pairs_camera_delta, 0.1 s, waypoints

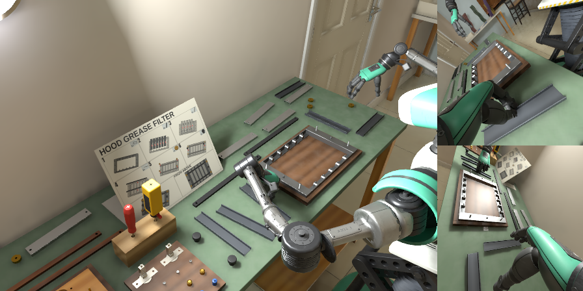R 616 -214 1607, -1 78 62, -99 7 -11, 96, tips 15 -12 123, 21 106 124, 4 106 125, -13 107 122, -28 104 102. L 172 183 1338, -2 79 62, -77 39 -51, 0, tips 15 -39 126, 25 -54 127, 6 -54 126, -10 -40 66, -22 -39 59. Base. Camera 991, 1 -78 -62

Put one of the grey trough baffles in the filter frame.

R: position x=+0 y=-1 z=+0 rotation rx=-0.3 ry=+0.5 rz=+0.3 | L: position x=+1 y=-15 z=-9 grip=+1 thumb thumb_x=+1 thumb_y=-12 thumb_z=-5 index index_x=-2 index_y=+6 index_z=-3 middle middle_x=+0 middle_y=+3 middle_z=-3 ring ring_x=+0 ring_y=+0 ring_z=-4 little little_x=+1 little_y=-1 little_z=-3 | base forward=+0 left=+0 turn_left=+0.0
